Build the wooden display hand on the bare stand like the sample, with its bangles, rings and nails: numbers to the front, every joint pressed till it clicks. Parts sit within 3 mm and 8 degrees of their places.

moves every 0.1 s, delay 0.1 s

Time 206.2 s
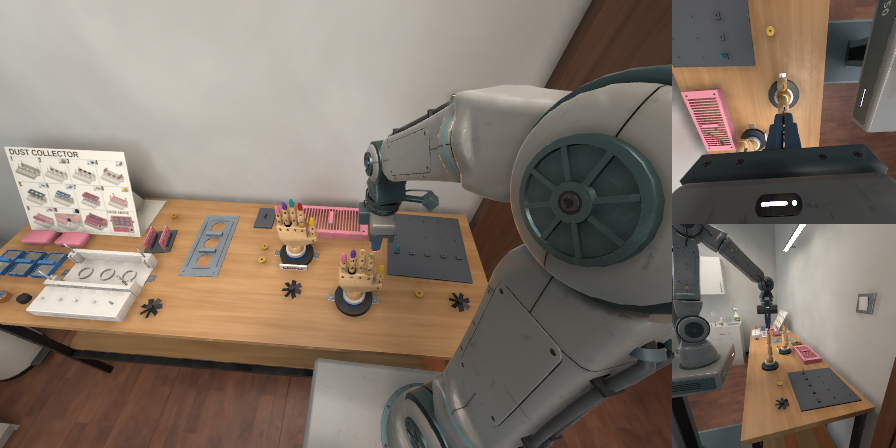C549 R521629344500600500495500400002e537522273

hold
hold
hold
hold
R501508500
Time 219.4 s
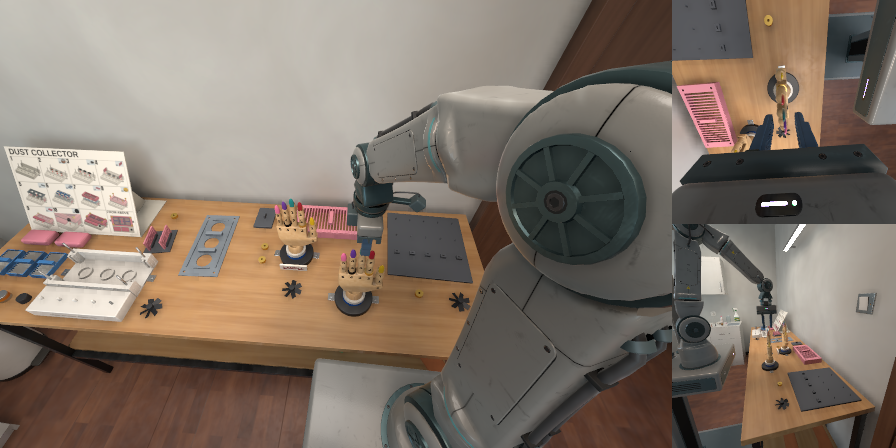C549 R517628345500600501493501400030e536522272

R521470500
R517478500
R512490500
R507499500
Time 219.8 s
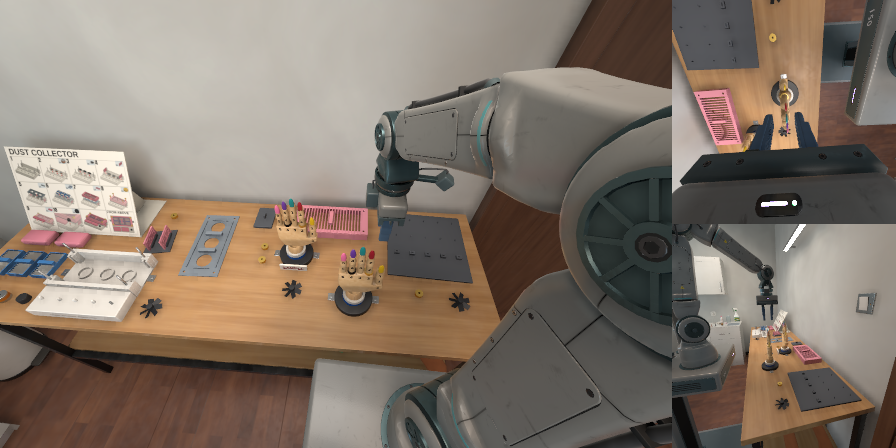C549 R525615345500600501494501400030e540521265

R503501500
R501501500
hold
hold
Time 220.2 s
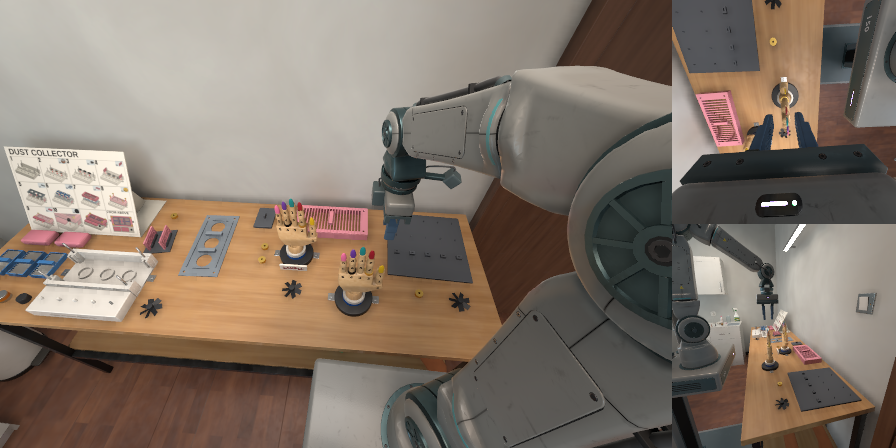C549 R527615345500600501493501400030e540521265

hold
hold
hold
hold
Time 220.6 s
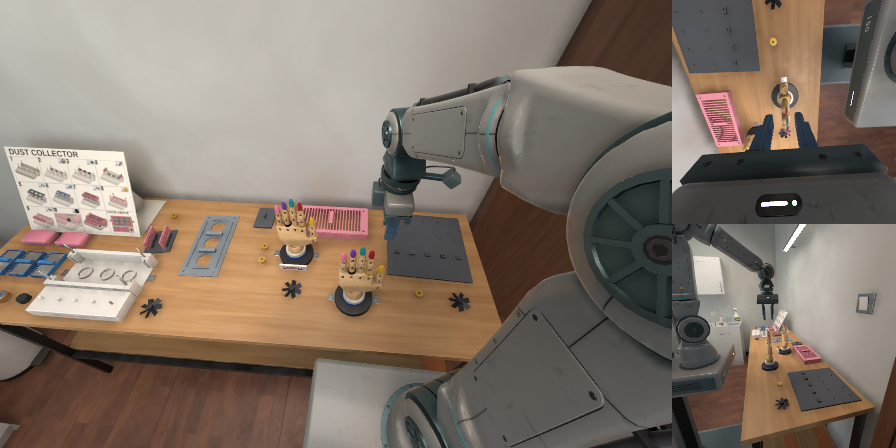C549 R527615345500600501493501400030e540521265

hold
hold
hold
hold
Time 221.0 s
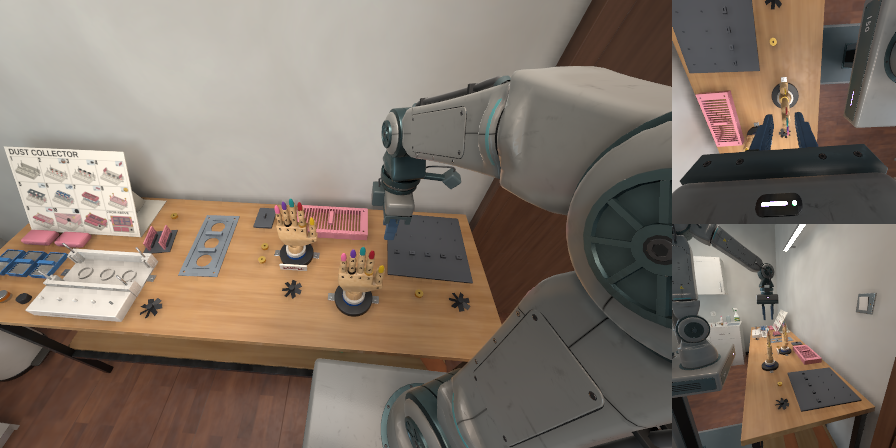C549 R527615345500600501493501400030e540521265

done
